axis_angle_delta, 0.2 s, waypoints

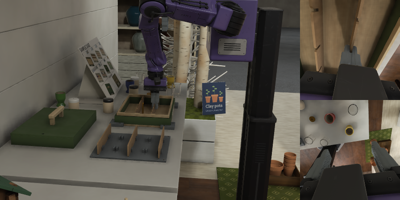R 341 -421 321, 0 0 -100, 0 -100 0, 94. L 347 89 38, 0 0 -100, -100 2 0, 3. Base. Camera 222 1701 533, 9 -96 -28, -100 -10 2

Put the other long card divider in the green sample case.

right position: 0.0 0.0 0.0
left position: 0.0 0.0 -0.6; rotation: -0.35 -0.94 -0.06 0.1; gripper: 0.0
base: 0.0 0.0 0.0
